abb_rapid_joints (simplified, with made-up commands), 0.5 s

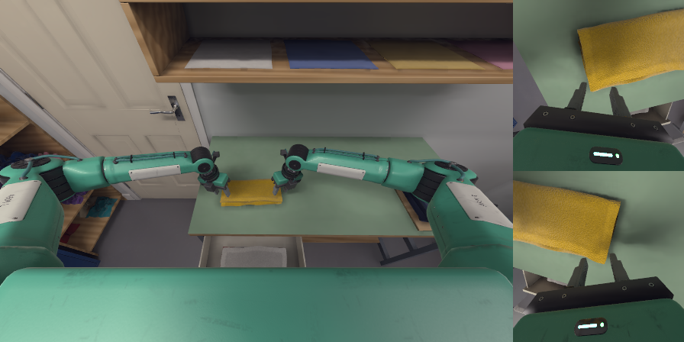R joints 65 37 -89 104 72 -73 45, 517 -103 890, -3 18 -98, 38 -91 -18, 43. L joints 69 43 -95 107 74 -67 48, 507 148 889, -3 -18 -98, -31 -93 18, 45. Torso joints 743. Base. Head 0 52. Camera 131 0 1527, 61 0 -79, 0 -100 0
T_ROB_R: MoveAbsJ [64.7,36.6,-89.1,103.9,72.2,-72.5,45.1], v10, fine, tool0;
T_ROB_R: g_MoveTo 43.1;
T_ROB_L: MoveAbsJ [68.9,43.0,-95.4,107.2,74.4,-67.2,47.6], v10, fine, tool0;
T_ROB_L: g_MoveTo 45.2;
Set_torso [743.4];
Set_base [0.0,0.0,0.0];
Set_head [0.0,52.0];

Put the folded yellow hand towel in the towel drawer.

T_ROB_R: MoveAbsJ [62.2,35.7,-85.5,98.5,72.0,-70.3,59.2], v80, fine, tool0;
T_ROB_R: g_MoveTo 47.1;
T_ROB_L: MoveAbsJ [66.3,42.4,-91.9,102.0,74.4,-64.9,62.0], v80, fine, tool0;
T_ROB_L: g_MoveTo 48.3;
Set_base [0.0,0.1,0.0];
